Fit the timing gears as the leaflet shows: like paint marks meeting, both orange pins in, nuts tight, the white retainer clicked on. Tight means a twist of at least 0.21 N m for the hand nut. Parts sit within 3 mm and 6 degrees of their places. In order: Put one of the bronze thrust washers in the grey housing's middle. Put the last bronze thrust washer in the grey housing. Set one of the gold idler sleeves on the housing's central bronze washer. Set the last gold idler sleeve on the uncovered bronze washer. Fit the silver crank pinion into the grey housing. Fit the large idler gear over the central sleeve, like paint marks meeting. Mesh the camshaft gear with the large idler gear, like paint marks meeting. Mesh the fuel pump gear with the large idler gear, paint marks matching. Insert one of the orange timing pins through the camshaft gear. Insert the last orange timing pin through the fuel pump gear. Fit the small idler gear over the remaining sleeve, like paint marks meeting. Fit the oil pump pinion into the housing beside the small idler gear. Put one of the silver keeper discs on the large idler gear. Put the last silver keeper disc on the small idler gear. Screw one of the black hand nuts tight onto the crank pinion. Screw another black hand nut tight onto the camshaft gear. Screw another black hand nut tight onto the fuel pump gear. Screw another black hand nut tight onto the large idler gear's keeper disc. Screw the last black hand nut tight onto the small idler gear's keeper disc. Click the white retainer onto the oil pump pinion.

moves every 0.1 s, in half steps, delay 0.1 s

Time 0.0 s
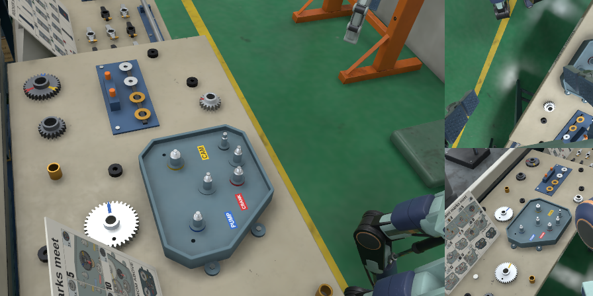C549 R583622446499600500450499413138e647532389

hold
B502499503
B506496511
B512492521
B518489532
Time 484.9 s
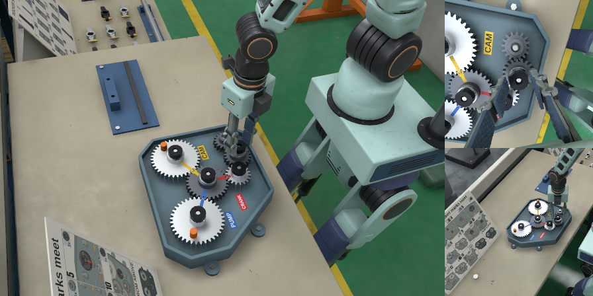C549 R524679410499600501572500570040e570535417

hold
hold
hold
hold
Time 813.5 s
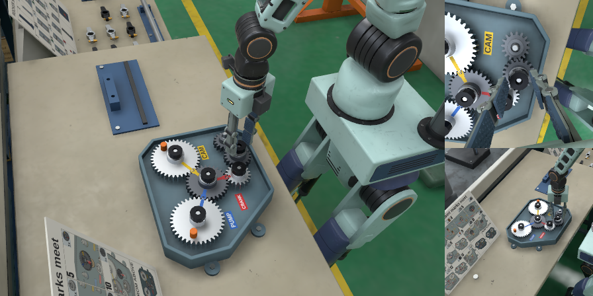C549 R524679410500600500572500569039e570535417

hold
hold
hold
hold
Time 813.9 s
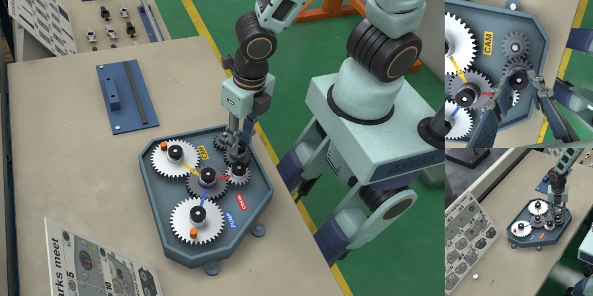C549 R524679410500600500572500569031e570535417

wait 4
R500500500498500501515
R500500500498498501509
R500500500
hold
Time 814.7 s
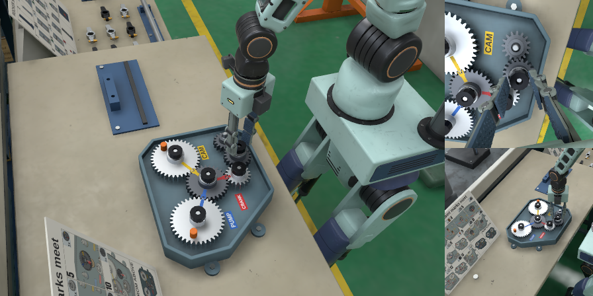C549 R524679410499600500572501570042e570535417

hold
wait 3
R500500500500502500478
hold
hold
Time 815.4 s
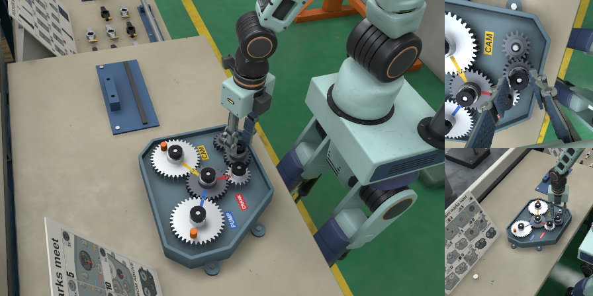C549 R524679410499600500572501569035e570535417

hold
hold
hold
hold
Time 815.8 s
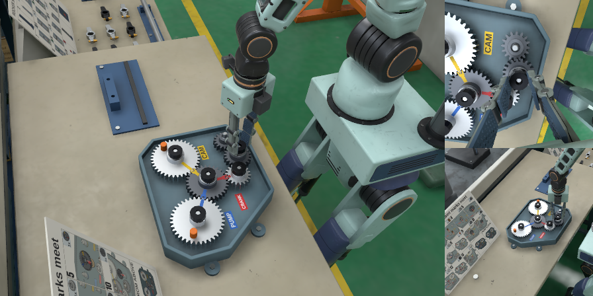C549 R524679410499600500572501569031e570535417

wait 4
R499500498500498500515
R499500498500498500509
R500500500500500500500
hold
hold
